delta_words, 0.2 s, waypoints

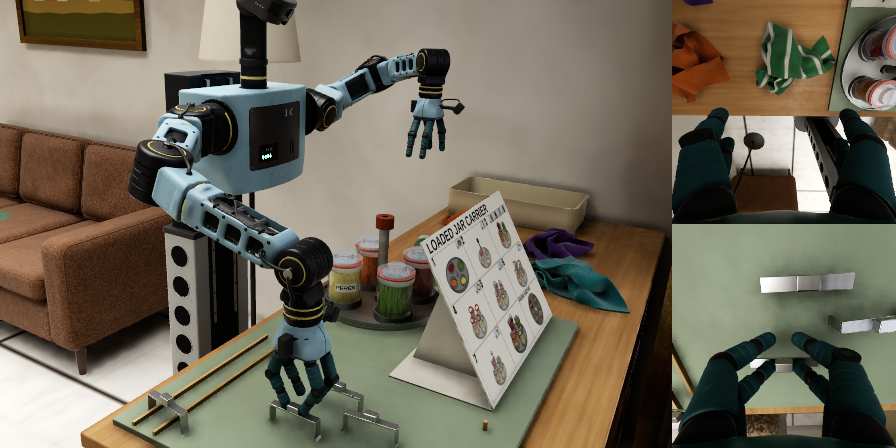R -36 550 823, 0 100 0, 84 0 -55, 15, tips 19 -16 131, 19 16 132, -19 18 131, -19 -18 132. L 245 302 1586, 0 100 0, -52 0 -86, 112, tips 19 66 131, 19 -66 131, -19 -66 131, -19 66 131. Base. Camera 611, 1 31 95, 100 -3 0

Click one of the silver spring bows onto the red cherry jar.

R right 0 close 11t500506500i500494500m500499500r500503500 L right 0 B500500500
